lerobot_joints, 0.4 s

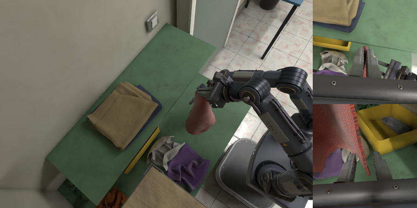R joints -37 52 -39 89 97 61 -123, 586 75 1023, 31 87 -38, 94 -34 0, 30. L joints -71 20 -54 64 -20 68 23, 537 134 1336, 70 6 -71, 9 -100 0, 4. Torso joints 502. Base. Camera 410 489 2070, 31 -27 -91, -80 -59 -10
{"right_j1.pos": -37.0, "right_j2.pos": 51.8, "right_j3.pos": -39.2, "right_j4.pos": 88.6, "right_j5.pos": 97.0, "right_j6.pos": 60.8, "right_j7.pos": -123.3, "right_grip.pos": 27, "left_j1.pos": -71.3, "left_j2.pos": 20.1, "left_j3.pos": -54.0, "left_j4.pos": 64.4, "left_j5.pos": -19.9, "left_j6.pos": 67.9, "left_j7.pos": 22.6, "left_grip.pos": 4, "t1.pos": 501.9, "forward.pos": 0.0, "left.pos": 0.0, "turn_left.pos": 0.0}

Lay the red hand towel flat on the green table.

{"right_j1.pos": -36.9, "right_j2.pos": 51.8, "right_j3.pos": -39.1, "right_j4.pos": 88.7, "right_j5.pos": 97.4, "right_j6.pos": 60.8, "right_j7.pos": -124.0, "right_grip.pos": 14, "left_j1.pos": -71.3, "left_j2.pos": 20.1, "left_j3.pos": -54.0, "left_j4.pos": 64.4, "left_j5.pos": -19.9, "left_j6.pos": 67.9, "left_j7.pos": 22.4, "left_grip.pos": 2, "t1.pos": 501.9, "forward.pos": 0.0, "left.pos": 0.0, "turn_left.pos": 0.0}
